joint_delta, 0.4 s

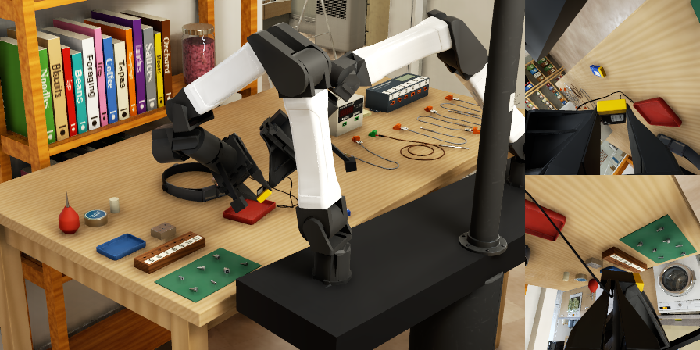R joints 67 39 70 29 100 16, 297 218 136, 42 54 -73, -75 66 6, 5. L joints -17 10 117 69 40 -49, 293 256 126, 4 -78 -62, 44 57 -69, 29. Camera -858 1288 830, 68 -61 -40, -67 -74 0

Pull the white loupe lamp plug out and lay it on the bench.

R500499500503499500495 L500500500481516499495
